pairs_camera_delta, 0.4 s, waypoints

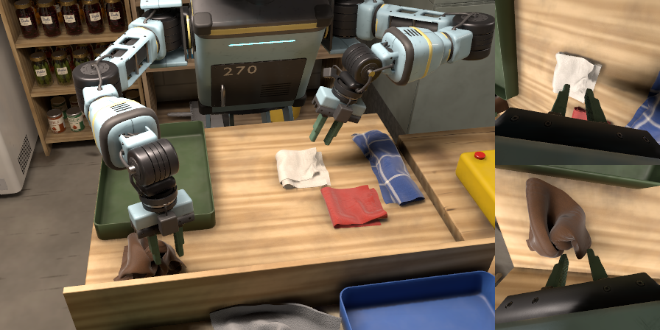R -155 172 1021, 5 85 52, 89 -27 37, 36. L 179 -67 1268, -36 76 54, 92 20 33, 29. Base. Camera 832, -1 -78 -62

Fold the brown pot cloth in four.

R: position x=+2 y=+18 z=+11 rotation rx=-0.1 ry=+0.0 rz=+0.0 | L: position x=+0 y=+0 z=+0 | base forward=+0 left=+0 turn_left=+0.0
